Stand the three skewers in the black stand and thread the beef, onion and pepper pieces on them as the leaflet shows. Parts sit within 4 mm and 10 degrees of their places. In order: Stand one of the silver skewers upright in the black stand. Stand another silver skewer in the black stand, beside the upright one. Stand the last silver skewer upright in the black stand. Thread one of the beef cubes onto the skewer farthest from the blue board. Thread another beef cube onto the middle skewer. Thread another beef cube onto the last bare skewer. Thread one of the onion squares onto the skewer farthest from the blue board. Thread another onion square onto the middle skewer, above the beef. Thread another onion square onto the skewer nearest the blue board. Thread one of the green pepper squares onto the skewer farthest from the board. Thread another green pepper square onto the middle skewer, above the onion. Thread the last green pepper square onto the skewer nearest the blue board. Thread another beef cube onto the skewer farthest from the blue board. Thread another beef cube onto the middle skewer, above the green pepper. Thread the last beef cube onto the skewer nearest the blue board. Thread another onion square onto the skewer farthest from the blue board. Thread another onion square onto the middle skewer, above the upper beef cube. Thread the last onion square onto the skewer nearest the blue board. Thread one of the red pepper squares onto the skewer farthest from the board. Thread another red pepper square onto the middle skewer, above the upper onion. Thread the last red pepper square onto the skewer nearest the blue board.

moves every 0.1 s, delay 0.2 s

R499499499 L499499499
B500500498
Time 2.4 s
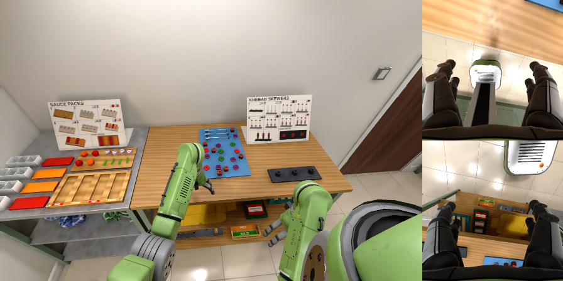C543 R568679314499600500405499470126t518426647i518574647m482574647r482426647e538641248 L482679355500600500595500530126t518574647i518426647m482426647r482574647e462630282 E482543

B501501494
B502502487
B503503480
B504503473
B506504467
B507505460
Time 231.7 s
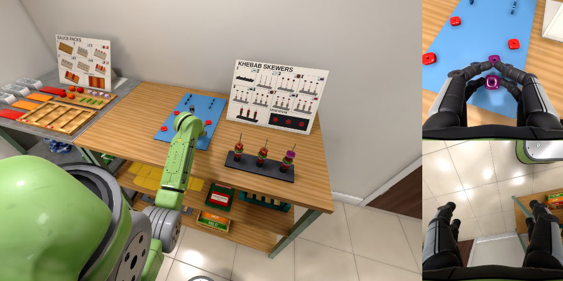C546 R635683251499600500413499549126t518426647i518574647m482574647r482426647e564632223 L484640406502571571600500497002t518510645i518492644m482479647r482520647e466620290 E529546

L544464484500508500500
L544465480500510500500
L544467476500510500500
L543468473500510500500
L543471471499511499500
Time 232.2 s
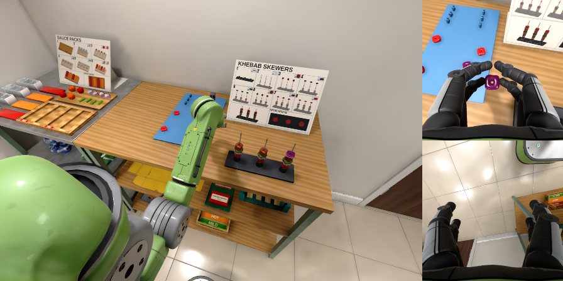C546 R635683251499600500413499549126t518426647i518574647m482574647r482426647e564632223 L507622398513570570598501482002t518510645i518492644m482479647r482520647e472614291 E529546

L542474468499511499500
L541476465499510500500
L540479462500509500500
L539483459500509500500
L536488456499509500500
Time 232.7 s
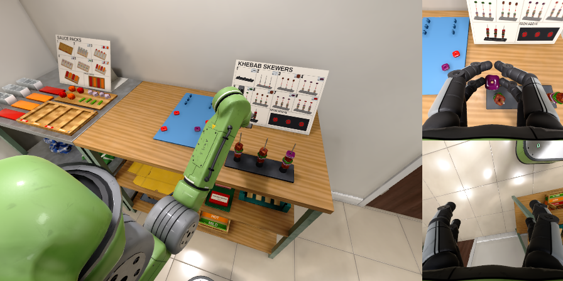C546 R635683251499600500413499549126t518426647i518574647m482574647r482426647e564632223 L530609380525570567593501464002t518510645i518492644m482479647r482520647e477608287 E529546

L533492456499508499500
L526498461499505499500
L517501469
L508502482500501500500
Le515521511
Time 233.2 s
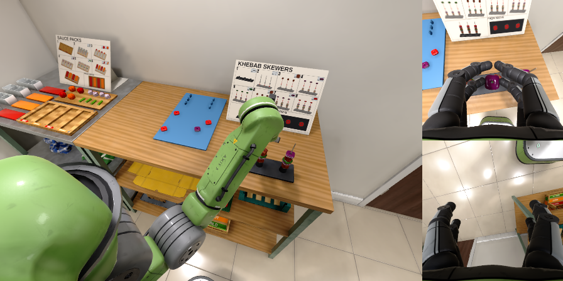C546 R635683251499600500413499549126t518426647i518574647m482574647r482426647e564632224 L545605359532571563589500455002t518510645i518492644m482479647r482520647e480610281 E529546

Le515519512
hold
hold
Le515519513
hold
hold
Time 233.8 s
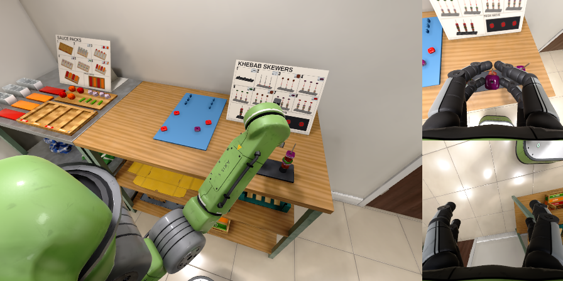C546 R635683251499600500413499549126t518426647i518574647m482574647r482426647e564632224 L546606358532570563589500454002t518510645i518492644m482479647r482520647e480610280 E529546

L503499508
L508499516500499500500
L509500518
L507502515
L504503509
L501504504
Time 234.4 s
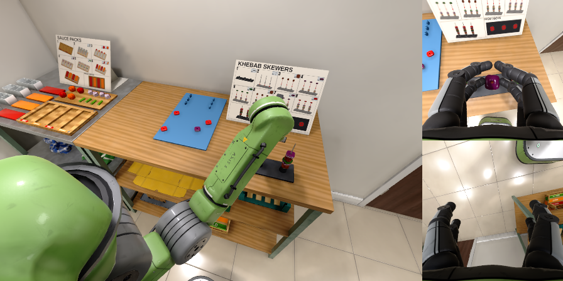C546 R635683251499600500413499549126t518426647i518574647m482574647r482426647e564632223 L550606365531571563589500455002t518510645i518492644m482479647r482520647e484608285 E529546

L499505500
L499506499
L499507500
L499508500
L499515500
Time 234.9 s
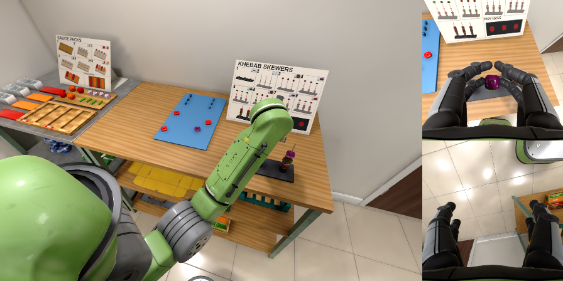C546 R635683251499600500413499549126t518426647i518574647m482574647r482426647e564632224 L551609366532571563589500455002t518510645i518492644m482479647r482520647e484610285 E529546

L499523499
L498526499
L498525499
L499519499
L499513499
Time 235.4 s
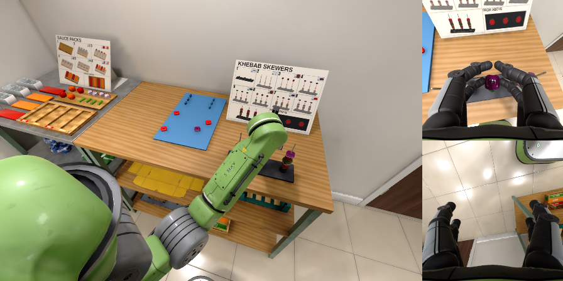C546 R635683251499600500413499549126t518426647i518574647m482574647r482426647e564632224 L551620366532571563589500455002t518510645i518492644m482479647r482520647e481615282 E529546

L499506499
L498504500
hold
hold
L499499499
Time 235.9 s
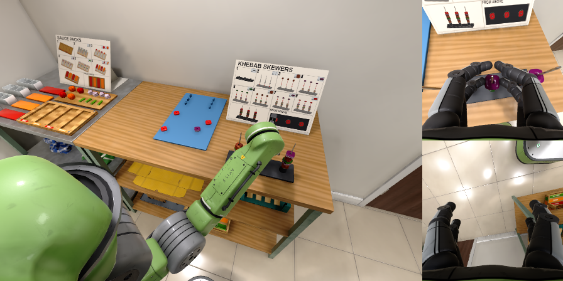C546 R635683251499600500413499549126t518426647i518574647m482574647r482426647e564632224 L550625366532571563589500455002t518510645i518492644m482479647r482520647e479617281 E529546

Le509516508
Le509516508
hold
hold
L499500499
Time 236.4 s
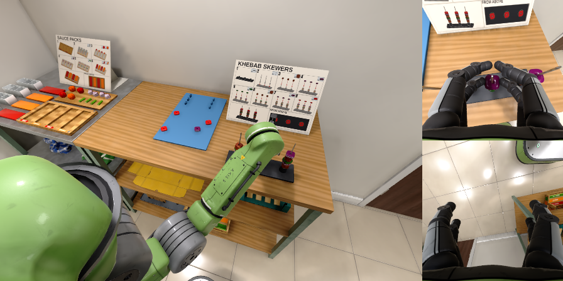C546 R635683251499600500413499549126t518426647i518574647m482574647r482426647e564632223 L551625366532571563589500455002t518510645i518492644m482479647r482520647e480618282 E529546

Lt500506501i500494502m500506498r500495498
Lt500515502i500484503m500496500r500504500
L499496500t500520502i500478503m500490500r500511500
L498486500t500516501i500481502m500489500r500511500
L497475497t500509500
L490465487i500495500
L480460482500498500500
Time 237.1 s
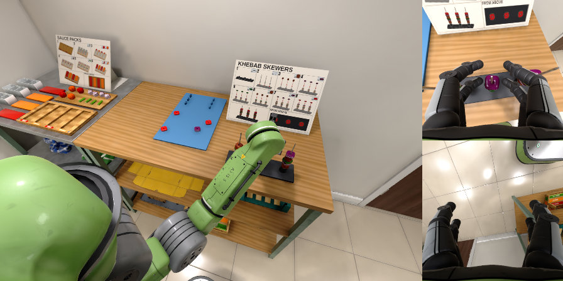C546 R635683251499600500413499549126t518426647i518574647m482574647r482426647e564632223 L550621366532570564589500455043t518530647i518471647m482470647r482530647e481616282 E529546

L468468500499495500500
L459481526499492500500
L456496543500490500500
L457506548500488500500
L459513548500487500500
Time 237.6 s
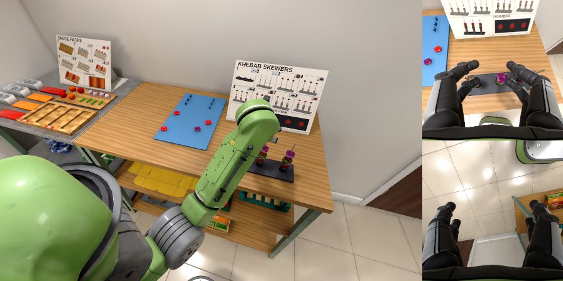C546 R635683252499600500413499549126t518426647i518574647m482574647r482426647e564632224 L536607369527571565593500462048t518532647i518468647m482468647r482532647e478610285 E529546

L460516547501487500500
L461519546501487500500
L461522545501486500500
L461526544501486501500
L461528543501487501500
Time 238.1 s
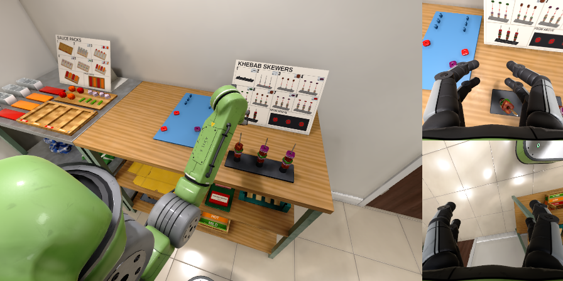C546 R635683251499600500413499549126t518426647i518574647m482574647r482426647e564632223 L515615394512571569599499484048t518532647i518468647m482468647r482532647e476611295 E529546

L461530541501487500500
L460533537501488500500
L460537531501489500500
L461538524501490500500
L466534512502493500500
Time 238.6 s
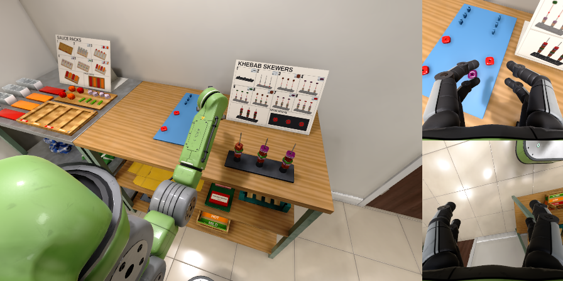C546 R635683251499600500413499549126t518426647i518574647m482574647r482426647e564632223 L495631416495572570600500507048t518532647i518468647m482468647r482532647e474613304 E529546

L474528502
L486517497501499500500
hold
hold
hold
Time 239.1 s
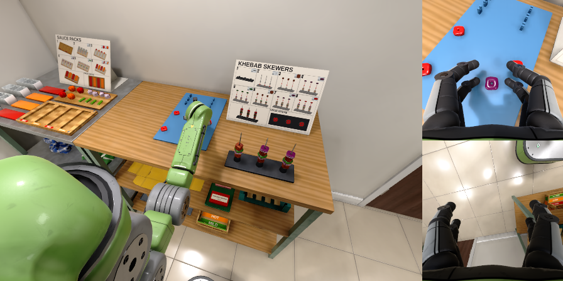C546 R635683251499600500413499549126t518426647i518574647m482574647r482426647e564632223 L482644421490571570599500515048t518532647i518468647m482468647r482532647e470618304 E529546

hold
hold
L500506499t500494500i500506500m500506500r500494500
L500512499t500488500i500512500m500512500r500488500
L499513499t500487500i500512500m500513500r500487500
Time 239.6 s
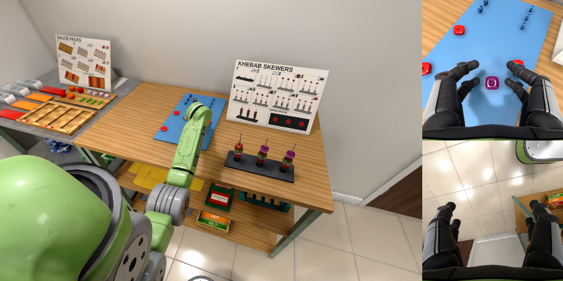C546 R635683251499600500413499549126t518426647i518574647m482574647r482426647e564632223 L482645421489571570599500515048t518532647i518468647m482468647r482532647e470618304 E529546

L499508499t500488500i500513500m500513500r500487500
L500504499t500497499i500505499m500505499r500495499
L500503499t500496498i500507497m500508497r500492497
Lm500509496r500492496
Lr500492497
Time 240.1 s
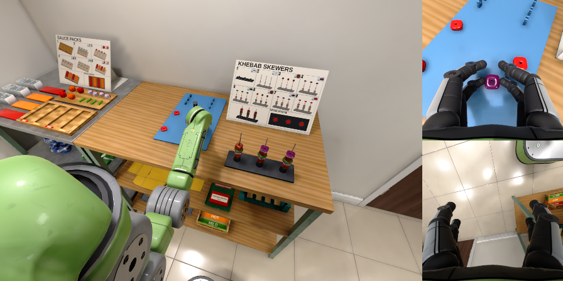C546 R635683251499600500413499549126t518426647i518574647m482574647r482426647e564632224 L482649421489570570599500515018t518517646i518483646m482478647r482521647e470620303 E529546

hold
L499501499
L499498499
L500494499
L501485497500501500500
L504476492500503500500
L512469482500506500500
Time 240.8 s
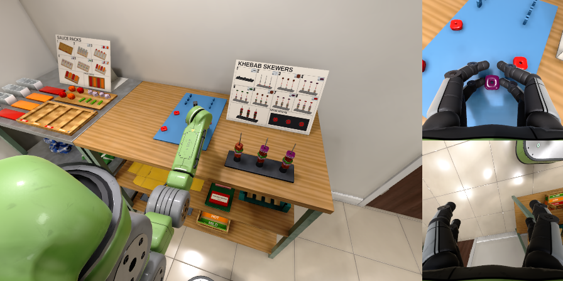C546 R635683251499600500413499549126t518426647i518574647m482574647r482426647e564632223 L482648420489571570599500515012t518515645i518487644m482479646r482520646e470619303 E529546

L520465472500509500500
L524464465500512500500
L526465463500514500500
L527466462499514500500
L528468462499515500500
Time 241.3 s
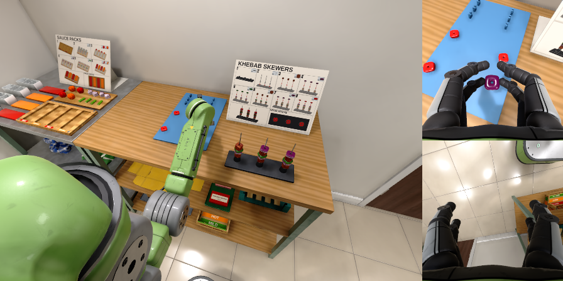C546 R635683251499600500413499549126t518426647i518574647m482574647r482426647e564632223 L491631408500570571600500500012t518515645i518487644m482479646r482520646e470617294 E529546

L529469461499516500500
L529471460499516500500
L529472459499515500500
L530475458499515500500
L531478457499514499500
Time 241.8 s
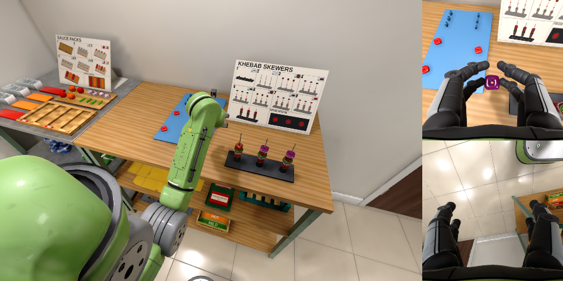C546 R635683251499600500413499549126t518426647i518574647m482574647r482426647e564632223 L507615388519570569596501473012t518515645i518487644m482479646r482520646e470613285 E529546

L530482459499512499500
L526488465499508500500
L519495474499504500500
L510498485
L503499494
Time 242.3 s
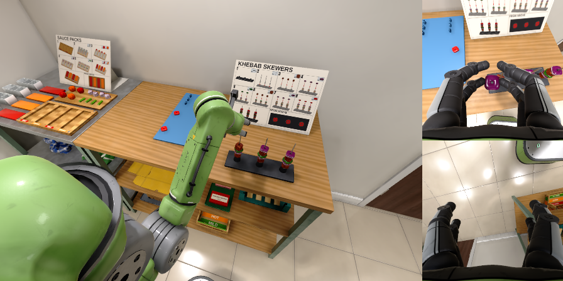C546 R635683251499600500413499549126t518426647i518574647m482574647r482426647e564632224 L522606368532570564589501455012t518515645i518487644m482479646r482520646e471613280 E529546

hold
hold
hold
hold
hold
hold
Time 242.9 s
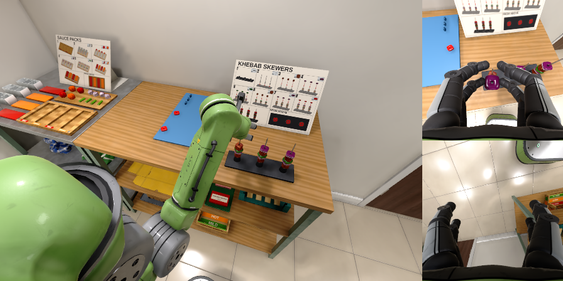C546 R635683251499600500413499549126t518426647i518574647m482574647r482426647e564632224 L524605365532571563589500454012t518515645i518487644m482479646r482520646e471613279 E529546

hold
L500500501
L504500508
L508500516500501500500
L509500518
L507501515
L504503509
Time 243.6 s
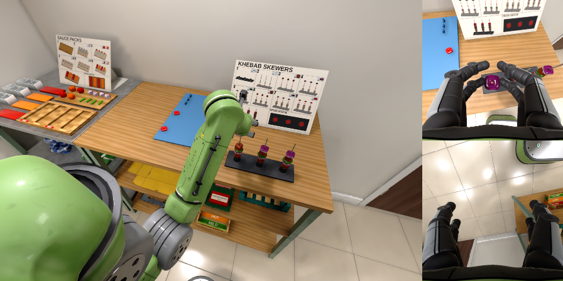C546 R635683251499600500413499549126t518426647i518574647m482574647r482426647e564632224 L527606371533571562589500454012t518515645i518487644m482479646r482520646e473612284 E529546

L501504503
L500505500
L499506499
L499507499
L499508500
